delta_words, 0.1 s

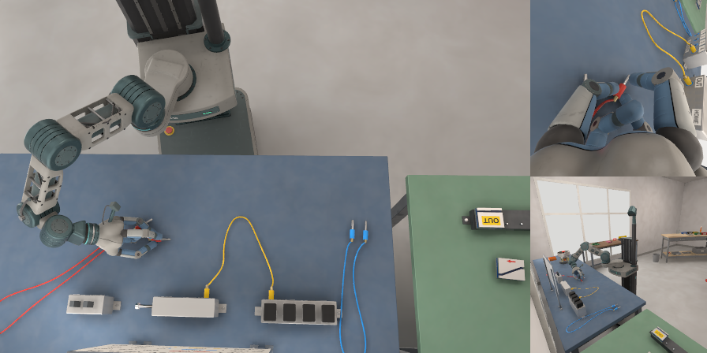R -400 1276 217, 78 63 3, 4 0 -100, 8, tips 0 -12 159, 37 0 158, 0 15 158, 24 0 99. Base. Camera 1292, -5 95 30, 100 5 0

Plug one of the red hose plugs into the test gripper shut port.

R down 2 tipaway 0t500493499i500500500m500494498r500500501 B500500500
